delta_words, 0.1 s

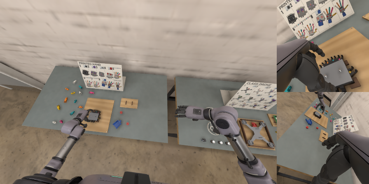R 318 645 88, 0 100 0, -96 -1 28, 96, tips 15 -12 123, 26 105 124, 5 106 125, -16 106 122, -40 102 103. L -439 860 131, 7 100 3, 3 2 -100, 54, tips 15 0 124, 25 -94 126, 5 -44 74, -11 -40 66, -27 -38 59. Base. Camera 944, 0 92 39, 100 0 0

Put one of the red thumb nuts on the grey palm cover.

Rt500500500i500500500m500500500r500500500l500500500 L open 15t500512499i501490499m500500500r500500500l500500499 B500500500
